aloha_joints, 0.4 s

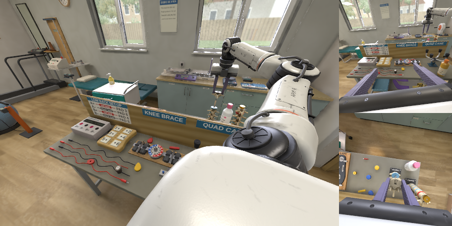R joints 53 108 -45 62 -91 95 36, 208 -791 308, 4 -16 -99, -98 -20 0, 40. L joints 19 28 0 133 -95 81 -19, 403 69 322, 30 -89 -35, -94 -34 6, 128. Torso joints 388. Base. Head -58 34. Camera 117 -75 596, 44 -70 -56, -85 -53 0
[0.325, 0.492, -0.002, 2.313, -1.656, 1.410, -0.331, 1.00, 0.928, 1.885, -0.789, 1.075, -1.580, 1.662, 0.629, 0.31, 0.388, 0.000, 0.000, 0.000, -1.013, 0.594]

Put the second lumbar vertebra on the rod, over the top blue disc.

[0.325, 0.492, -0.002, 2.312, -1.656, 1.410, -0.331, 1.00, 0.910, 1.855, -0.787, 1.023, -1.601, 1.635, 0.609, 0.26, 0.388, 0.000, 0.000, 0.000, -1.011, 0.595]
